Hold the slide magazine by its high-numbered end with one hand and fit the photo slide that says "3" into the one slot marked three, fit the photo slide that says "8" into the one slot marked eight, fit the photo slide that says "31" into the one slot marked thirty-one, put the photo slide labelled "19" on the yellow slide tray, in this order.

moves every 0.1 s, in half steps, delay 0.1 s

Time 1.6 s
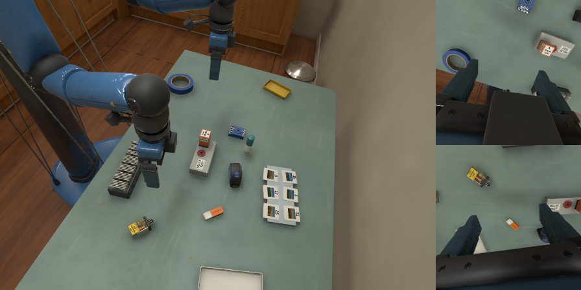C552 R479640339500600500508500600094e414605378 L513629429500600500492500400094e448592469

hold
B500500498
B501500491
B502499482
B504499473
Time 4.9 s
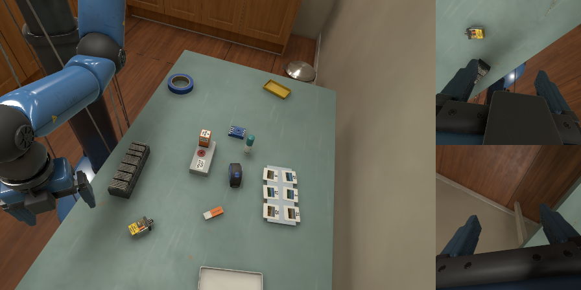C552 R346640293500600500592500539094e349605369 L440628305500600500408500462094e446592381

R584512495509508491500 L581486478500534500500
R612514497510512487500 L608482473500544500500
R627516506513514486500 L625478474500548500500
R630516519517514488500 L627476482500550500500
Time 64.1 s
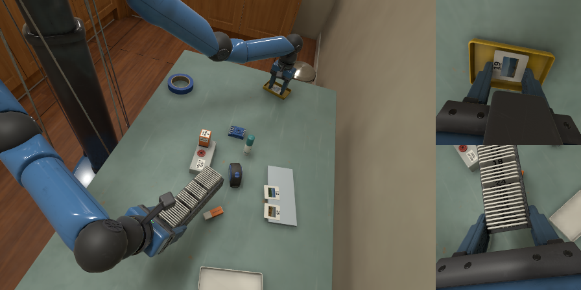C552 R490654311537579549579500439062e409613336 L588692486500600499580500440049e514627457

hold
hold
hold
hold
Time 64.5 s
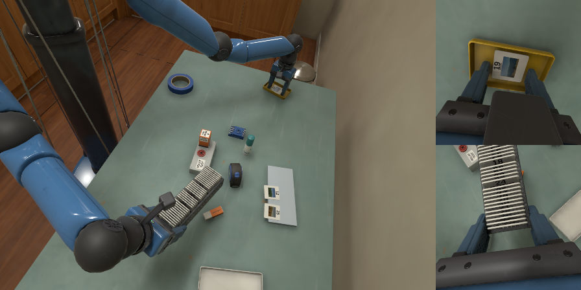C552 R490654311537579549579500439062e409613336 L588692486500600500580500440057e514626457

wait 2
R500494500 L500496500
R500486500e500488500 L500486500e498490499
R499472502e499476502 L500474500e498474499
R497460501e499464502 L497462501e498464499
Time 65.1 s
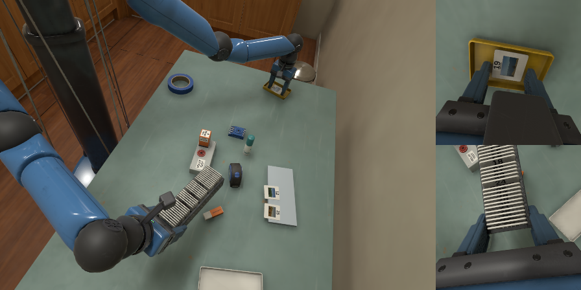C552 R490652311537579549579501439062e409612336 L589691486500600500580500440057e514626457

R497452501e500460500 L497452501e498460499
R498448499e500458500 L499448502e498460499
R500454500e500460500 L500454500e500462500
R500462500e500464500 L500464500e500462500
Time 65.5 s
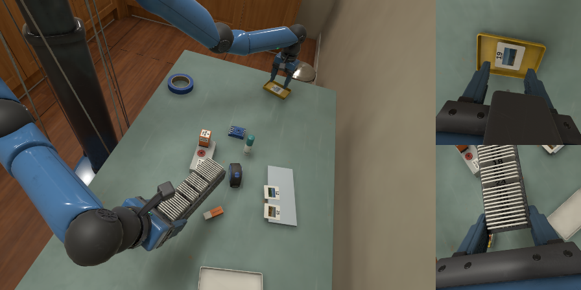C552 R490643311537579549579500439062e409603336 L588681486500600500580500440057e514617457

R500462500e500464500 L500464500e500462500
R499462502e500464500 L500464500e498462499
R499460502e500462500 L498460499e498462499
R499458502e500460500 L497460501e498462499
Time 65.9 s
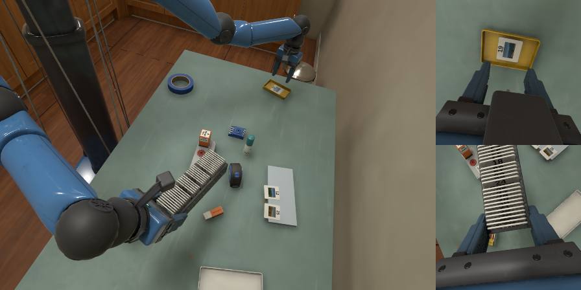C552 R490634311537579549579500439062e409595336 L589673486500600500580500440057e514609457

R498458499e500460500 L499460502e500460500
R498460499e500462500 L500462500e500460500
R500460500e500462500 L500462500e500462500
R500462500e500464500 L500464500e500462500
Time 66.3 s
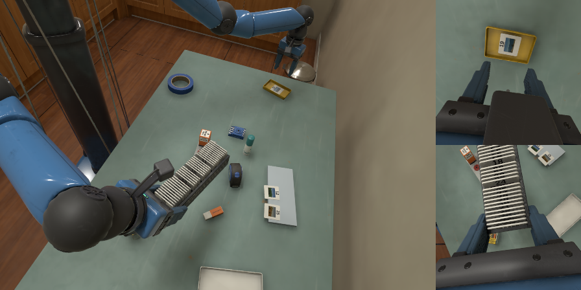C552 R490627311537579549579500439062e409586336 L588666486500600499580500440057e514601457

R499462502e500464500 L499462502e500462500
R499464502e499462502 L499464502e498462499
R499472502e499462502 L498472499e500460500
R498484499e499478502 L498486499e501474498
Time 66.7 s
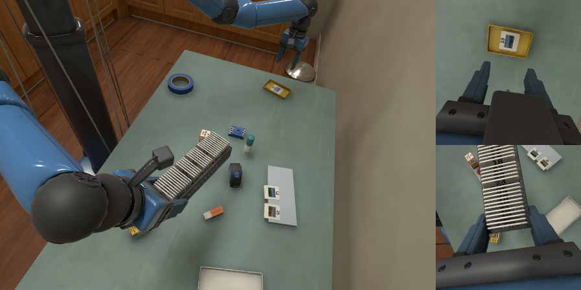C552 R490618311537579549579500439062e409578336 L589657486500600500580500440057e514592457

hold
hold
hold
hold
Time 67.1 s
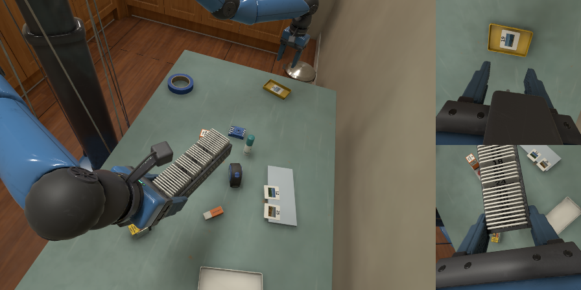C552 R490616311537579549579500439062e409575336 L588655486500600499580500440057e514589457

R489512510501496498500 L499474502
R477532520500492500500 L501446503
R462558533500486500500 L502422501
R450576545500482500500 L500416500502500501500
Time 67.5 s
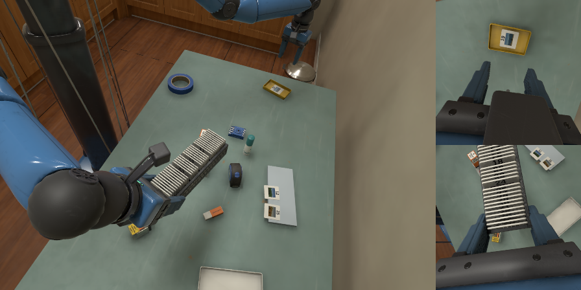C552 R488620313535579549581500441062e408579338 L589649486500600500580500440057e514589457

R440588553500480500500 L498444499
R437588554501480498500 L498478499500500500500
R436588556503480499500 L497496501
R435586558502480501500
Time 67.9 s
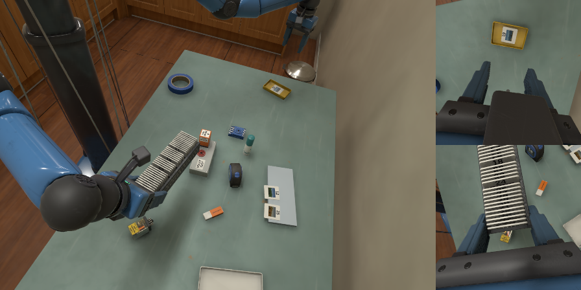C552 R476638324528580553589500454062e400594346 L589637486500600500580500440057e515589457

R434584557500482500500
R432584556503482499500
R432582556504482500500
R432580556503482499500
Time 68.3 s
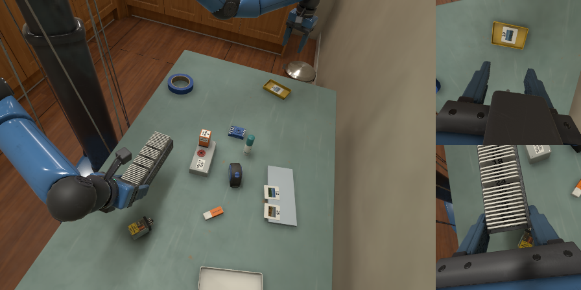C552 R461658336520580557594500467062e389605355 L589638486500600500580500440057e515589457

R438576553503486499500
R449566543503488499500
R466548526503492499500
R483528512503496499500
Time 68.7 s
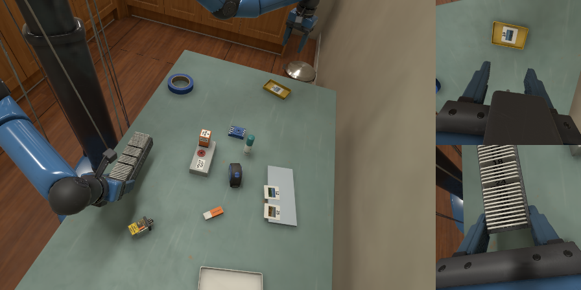C552 R448675348513579560598500479062e381612363 L588638486500600500580500440057e515589457

R494512504
hold
hold
hold
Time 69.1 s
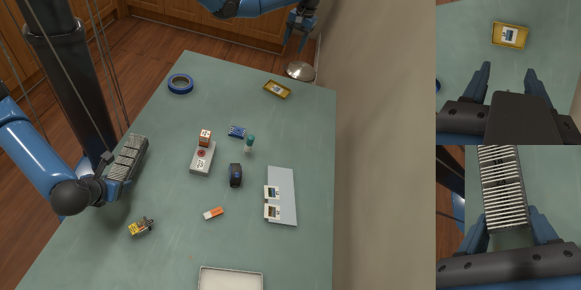C552 R446679349512578561598500480062e380613364 L589638486500600500580500440057e515589457

hold
hold
hold
R500496500
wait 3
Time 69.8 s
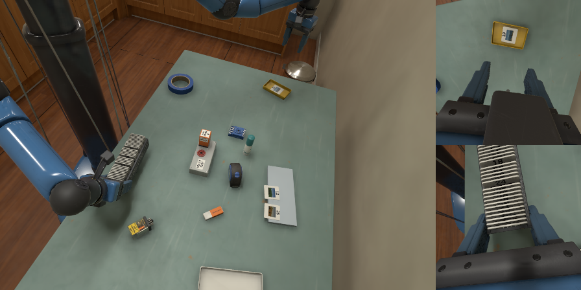C552 R446679349512579561598500480062e380613364 L589638486500600500580500440057e515589457

R499512502
R500528500
R500538500
R498538499
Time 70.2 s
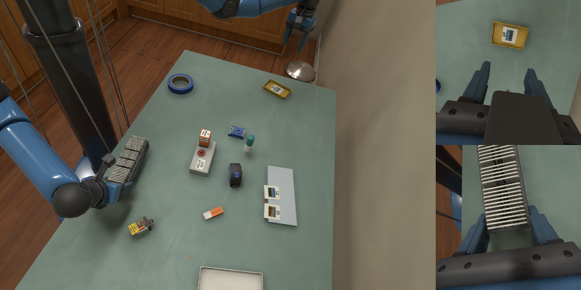C552 R446683349512578561598500480062e381612363 L588638486500600500580500440057e515589457

R498528499500500500500
R500516500
R500506500
hold
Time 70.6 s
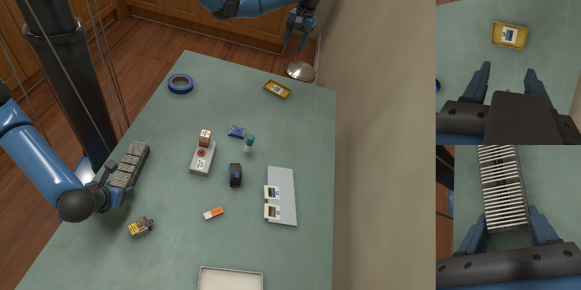C552 R446689349512579561598500480062e383611362 L589638486500600500580500440057e515589457

hold
hold
R499500502500500500524
hold
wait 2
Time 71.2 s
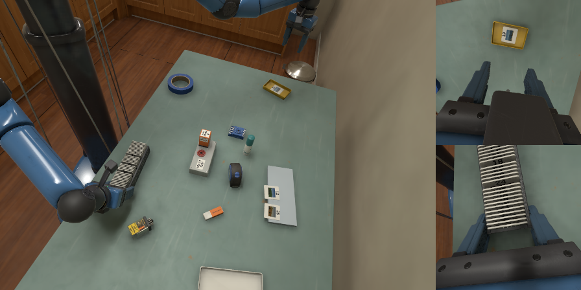C552 R446689349512579561598500480066e383611361 L589638486500600500580500440057e515589457

hold
hold
R500496500
R501486498
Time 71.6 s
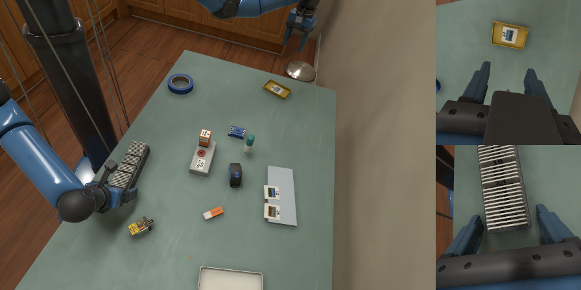C552 R446689349512579561598500480086e383611361 L589638486500600500580500440057e515589457

R502472496498500499500
R504450486495500496500
R507432475493500492500
R512422459490500489500
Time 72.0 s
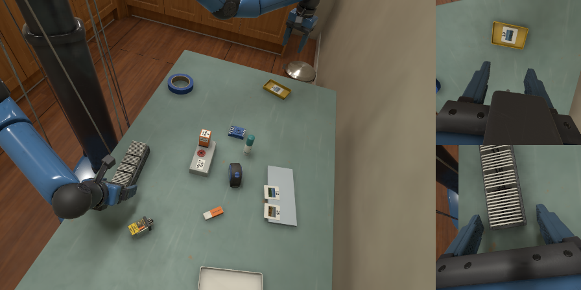C552 R447680347514580558598497480086e381612363 L589638486500600500580500440057e515589457

R516422452489500486500
R515436458490500489500
R511456472493500492500
R504478486
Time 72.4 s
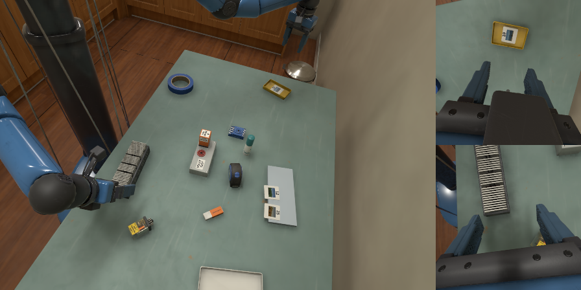C552 R450665338521583552597487481086e379613363 L588638486500600500580500440057e515589457

hold
hold
hold
hold
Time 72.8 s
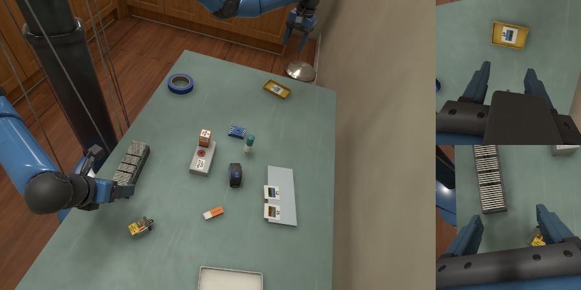C552 R450664337522583551597486481086e379612362 L589638486500600500580500440057e515589457

hold
hold
hold
hold
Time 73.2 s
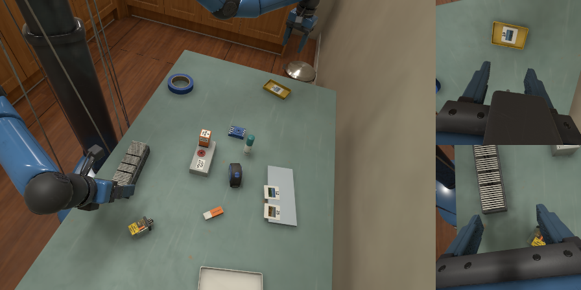C552 R450664337522583551597486481086e379612362 L589638486500600500580500440057e515589457

done
